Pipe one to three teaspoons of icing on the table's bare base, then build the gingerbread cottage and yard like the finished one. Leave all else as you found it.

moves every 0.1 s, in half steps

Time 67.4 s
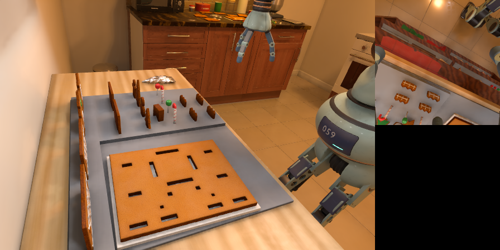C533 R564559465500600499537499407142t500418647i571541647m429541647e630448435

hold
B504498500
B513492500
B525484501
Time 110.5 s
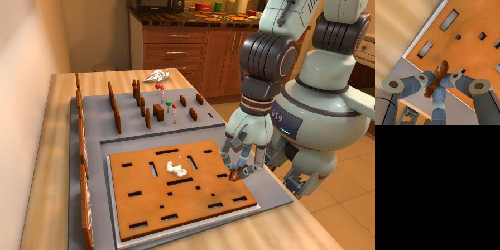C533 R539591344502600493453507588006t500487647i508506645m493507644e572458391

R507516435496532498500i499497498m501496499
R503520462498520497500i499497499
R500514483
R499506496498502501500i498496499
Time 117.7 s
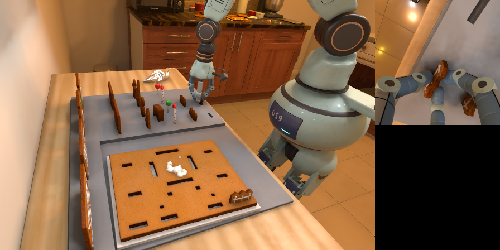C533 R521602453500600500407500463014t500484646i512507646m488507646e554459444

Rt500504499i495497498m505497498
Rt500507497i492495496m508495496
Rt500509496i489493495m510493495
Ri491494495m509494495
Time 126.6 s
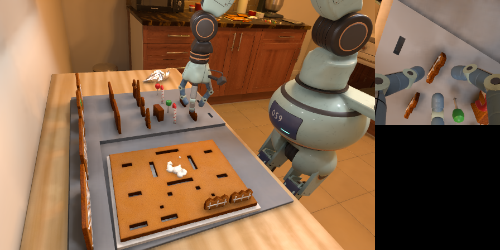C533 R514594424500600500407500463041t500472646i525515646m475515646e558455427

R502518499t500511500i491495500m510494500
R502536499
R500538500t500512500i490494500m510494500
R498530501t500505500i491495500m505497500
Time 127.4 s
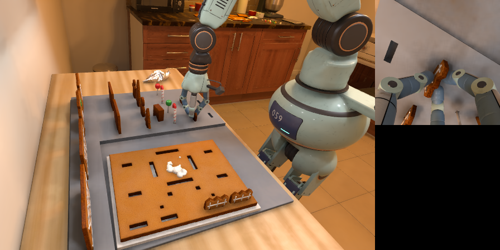C533 R515602424500600500407500463013t500486647i512508647m488507647e552460427

Rt500509495i489493493m511493493
Rt500509495
Rt500509496i491494495m509493495
Rt500509496i494494497m506494496
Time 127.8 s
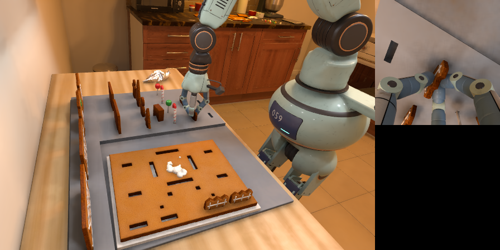C533 R515602424500600500407500463006t500487646i507506644m493506644e552460427

R500500500i495494497
Rt500510495i496494497
R500498500
R499478498t500509496i494494496m507494496
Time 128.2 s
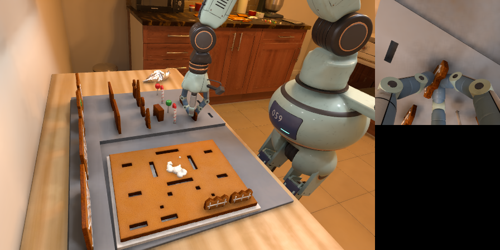C533 R515601424501600500407501463005t500487646i507506644m493506644e552460427

R499458491500504500500
R497454463500518500500
R492462431499532498500
R487476405497542499500
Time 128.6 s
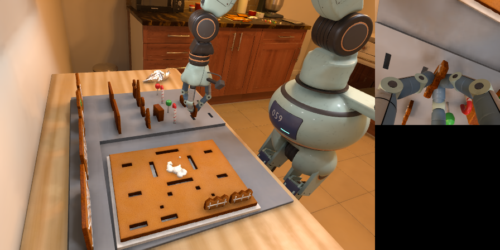C533 R513592413501600500402501479005t500487646i507506644m493506644e558455423

R483490393496548498500
R483498386496552498500
R484498383496554498500i495495496m505495496
R485498382496554498500
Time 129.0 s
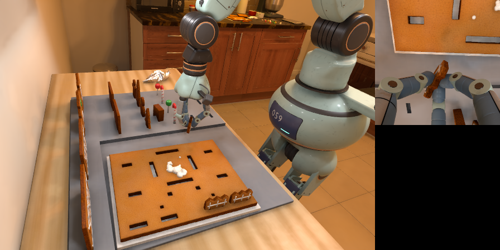C533 R510591391502600498401502514005t500487646i507506644m493506644e558459412

R484498383496554498500
R484500383496554498500
R485500385498552497500m506494496
R484498383498554497500
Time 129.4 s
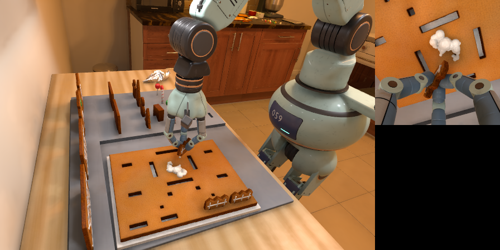C533 R507591362503600496417504556005t500487646i507506644m493506644e557465400

R482498384496554498500
R483498386496554498500
R485500385497554495500
R485502389497550495500
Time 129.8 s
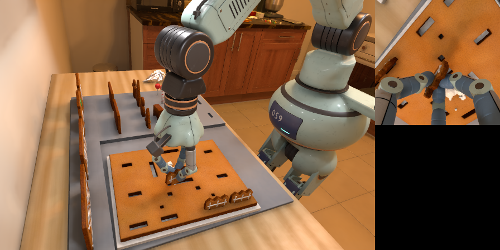C533 R503591337504600494446507584005t500487646i507506644m493506644e555476388

R487508402498544497500
R489516430497532499500
R493522457497520499500
R497514481497510499500
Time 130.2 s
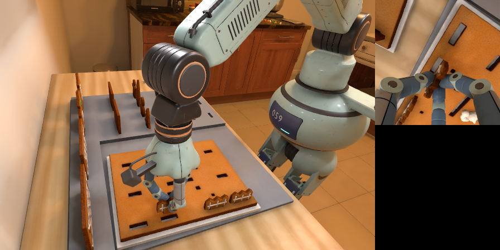C533 R501594323504600492465509593005t500487646i507506644m493506644e554487380

hold
R500500500
hold
hold
R500504500
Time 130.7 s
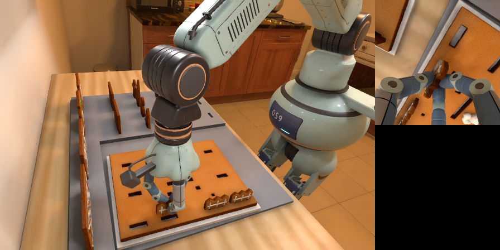C533 R501594323504600492465509593005t500487646i507506644m493506644e554488380

R500506500497500499500
R500508500
R500510500
hold
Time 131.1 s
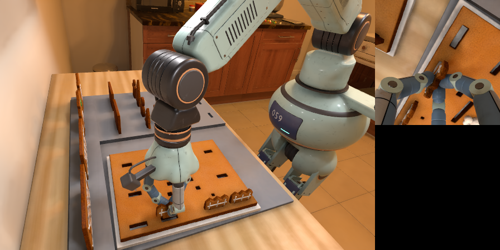C533 R501596323504599490466510593005t500487646i507506644m493506644e553488380

hold
hold
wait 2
R500504500
R500510500
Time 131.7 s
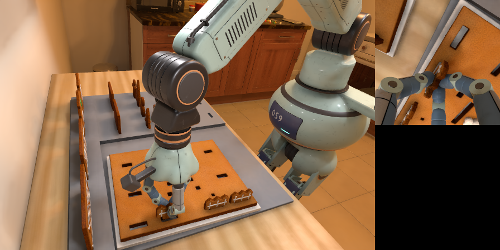C533 R501597323504599490466510593005t500487646i507506644m493506644e553489379

R500512500
R500510500
R500508500
R500508500
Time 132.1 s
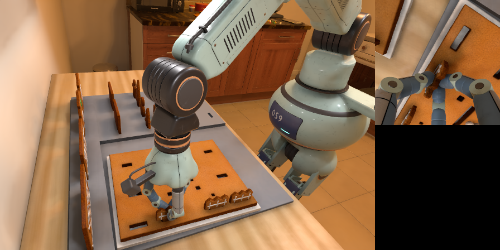C533 R501599323504599490466510593005t500487646i507506644m493506644e553490379

R500506500
hold
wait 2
Rt500507496i496496497m504495496
Rt500498499i505500501m496500500
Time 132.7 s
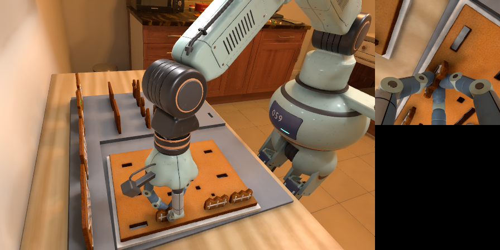C533 R501600323504599490466510593005t500487646i507506644m493506644e553490379

Rt500488500i514506502m486506502
Rt500485501i517508503m483508503
Rt500487501i516508503m484508503
Ri508504501m491504501
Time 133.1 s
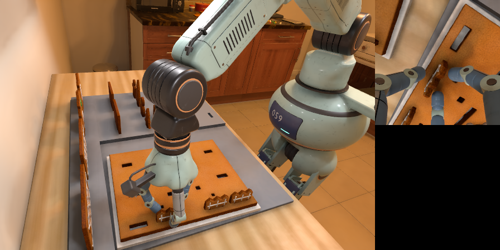C533 R501600323504599490466510593035t500473647i521513646m479513646e553490379

Rt500498500
Rm499500500
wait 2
R499488503
R500466507500498500500
